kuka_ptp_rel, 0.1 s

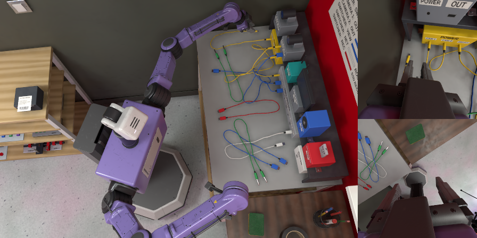R joints 139 26 66 82 90 121 -172, 489 -116 307, 0 0 -100, 0 -100 0, 94. L joints 138 107 64 66 -81 -77 -2, 381 828 97, 54 30 -79, 35 -93 -11, 24. Torso joints 687. Base. Camera 423 -269 1528, -17 32 -93, 95 31 -7

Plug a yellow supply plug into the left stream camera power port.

R: PTP_REL {A1 0.06, A2 0.17, A3 0.01, A4 0.17, A5 0.00, A6 -0.02, A7 0.02}
L: PTP_REL {A1 -0.51, A2 -5.49, A3 -8.50, A4 -8.10, A5 9.88, A6 4.11, A7 -6.44}
